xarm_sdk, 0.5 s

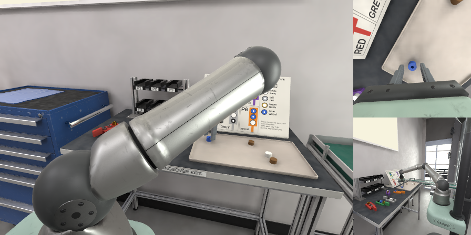R 605 -168 32, 0 0 -100, -77 -64 0, 44. Base. Camera -149 -199 385, 91 22 -35, 24 -97 1
arm.set_servo_cartesian([605.0, -168.1, 32.0, 179.9, -0.1, -50.6])
arm.set_gripper_position(338)
base.move(0.0, 0.0, 0.0)

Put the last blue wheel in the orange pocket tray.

arm.set_servo_cartesian([605.4, -167.7, 23.5, 180.1, -0.2, -50.8])
base.move(0.0, 0.1, 0.0)
